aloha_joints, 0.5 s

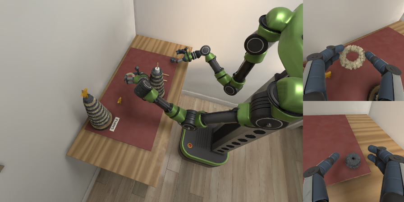R joints 32 -13 130 52 -78 49, 521 -363 898, 85 -28 -44, -23 -96 16, 66, tips 0 -42 145, 12 41 146, -12 41 147. L joints -3 33 93 57 -91 53, 754 42 1018, 78 -41 -48, -52 -84 -13, 52, tips 0 35 145, 12 -29 146, -12 -39 147. Torso joints 520. Base. Camera 461 610 1771, 12 -49 -86, -96 -29 3
[-0.051, 0.571, 1.619, 1.000, -1.584, 0.928, 0.42, 0.000, 0.035, 0.145, 0.012, -0.029, 0.146, -0.012, -0.039, 0.147, 0.566, -0.227, 2.265, 0.910, -1.354, 0.852, 0.52, 0.000, -0.042, 0.145, 0.012, 0.041, 0.146, -0.012, 0.041, 0.147, 0.520, 0.000, 0.000, 0.000]

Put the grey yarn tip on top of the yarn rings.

[-0.194, 0.627, 2.040, 0.650, -1.680, 1.499, 0.30, 0.000, 0.028, 0.144, 0.012, -0.029, 0.146, -0.012, -0.028, 0.146, 0.567, -0.227, 2.265, 0.910, -1.354, 0.852, 0.52, 0.000, -0.042, 0.145, 0.012, 0.041, 0.146, -0.012, 0.041, 0.147, 0.520, 0.000, 0.000, 0.000]
